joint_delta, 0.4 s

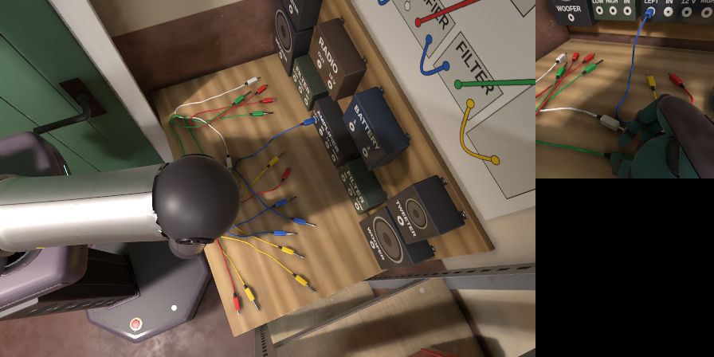R joints 21 76 0 116 -57 -58 41, 415 55 28, -4 64 -77, 100 5 -1, 1, tips 16 36 122, 16 61 124, 6 43 71, -10 40 63, -21 39 58. Torso joints 839. Base. Camera 404 -233 892, 15 27 -95, 92 -38 4

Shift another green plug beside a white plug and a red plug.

R503436489538474506532511t499492502i499506501m500500502r500500502l500500502
